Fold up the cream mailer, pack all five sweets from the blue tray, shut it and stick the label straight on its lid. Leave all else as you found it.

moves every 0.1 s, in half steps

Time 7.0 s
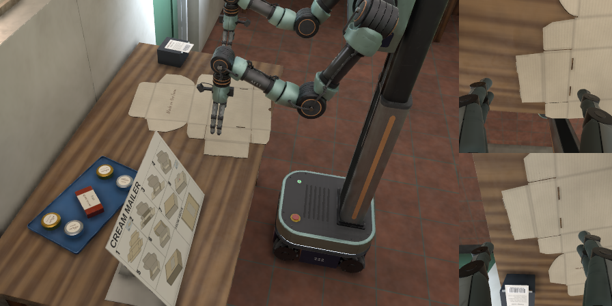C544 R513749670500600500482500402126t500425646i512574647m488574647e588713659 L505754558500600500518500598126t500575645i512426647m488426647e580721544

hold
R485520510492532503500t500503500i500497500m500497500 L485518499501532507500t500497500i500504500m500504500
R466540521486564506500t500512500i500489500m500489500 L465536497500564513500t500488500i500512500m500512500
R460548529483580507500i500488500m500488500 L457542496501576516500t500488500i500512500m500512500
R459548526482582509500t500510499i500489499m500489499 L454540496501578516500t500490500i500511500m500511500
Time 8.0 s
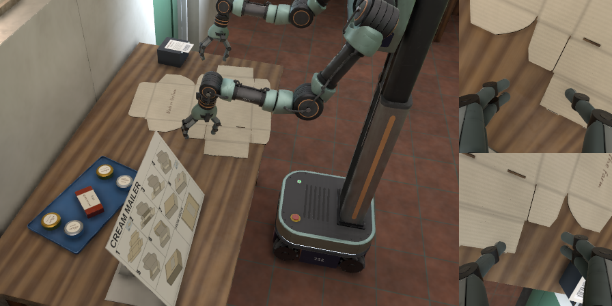C544 R495771680480597484404477482082t500446645i512545646m488545646e585709673 L486773556482598513596514524083t500554646i512454647m488454647e576718539

R460548524485574508500t500508500i500488500m500488500 L460536495501572516500t500492500i500511500m500511500
R476530515490548506500t500509500i500488500m500488500 L476522494501546512500t500491500i500512500m500512500
R493508505t500509500i500488500m500488500 L493508496t500491500i500512500m500512500
Rt500509500i500495500m500495500 L503498499501504503500t500491500i500505500m500505500
Rt500510500i500495500m500495500 Lt500491500i500506500m500506500
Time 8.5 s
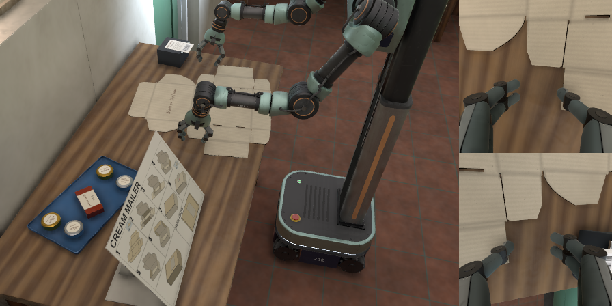C544 R490776683473595485404474511054t500459646i512531647m488531647e583707675 L481777556481596519598520497056t500541646i512468647m488468647e572716537

R503500499500500500500t500512500 L502498501500500500500t500489500
Rt500502500 Lt500499499i500502499m500502499
Rt500510498i500491498m500491498 Lt500493498i500507498m500507498
Rt500502500i500499500m500499500 Lt500496500i500501500m500501500
Rt500511498i500494499m500494499 L504496500t500495500
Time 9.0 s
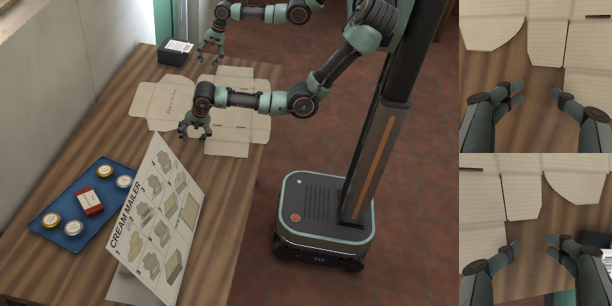C544 R490777683473595485404474511037t500470645i512525646m488525646e583707675 L481777556481596519598520497041t500531645i512474646m488474646e572716537

R504494500t500501501i500504501m500504501 L504496500i500501500m500501500
R505494498 Lt500498500i500499500m500499500
R504496500
hold
hold
R502518501 L500516500
